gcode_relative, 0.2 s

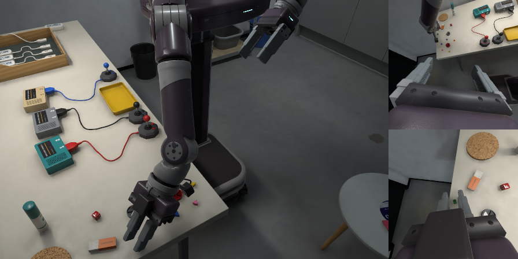R 581 -555 48, 18 -63 -76, -96 -29 1, 25. L 413 -126 303, 8 -73 -68, -91 22 -34, 94. Camera 910 -610 644, -64 39 -66, 52 85 1

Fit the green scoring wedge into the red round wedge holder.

T1 G91 G1 X-0.3 Y0.4 Z-6.6
T2 G91 G1 X0.1 Y-0.2 Z-7.4
